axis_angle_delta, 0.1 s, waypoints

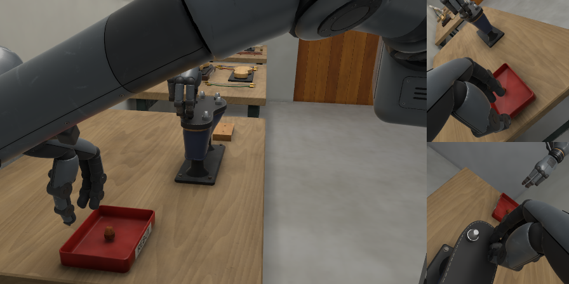R 522 42 178, 0 0 -100, -15 99 0, 10, tips 17 34 124, 25 60 124, 6 61 124, -14 42 57. L 510 450 137, 0 0 -100, -9 100 0, 30, tips 17 -24 123, 26 -70 125, 6 -70 125, -13 -40 67. Base. Camera 164 837 416, 33 -88 -34, -93 -36 2

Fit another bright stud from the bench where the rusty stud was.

right position: -0.4 0.5 -0.5; rotation: 0.00 0.02 -1.00 32.3; gripper: 0.1; thumb: 0.2 1.6 -0.5; index: -0.1 -0.7 -0.2; middle: 0.0 -0.7 -0.3; ring: 0.0 -0.1 0.0
left position: 0.2 0.2 -0.1; rotation: 0.97 -0.19 0.18 0.2; gripper: 3.0; thumb: 0.0 0.1 0.1; index: 0.0 0.0 0.0; middle: 0.0 0.0 0.0; ring: 0.0 0.0 0.0
base: 0.0 0.0 0.1
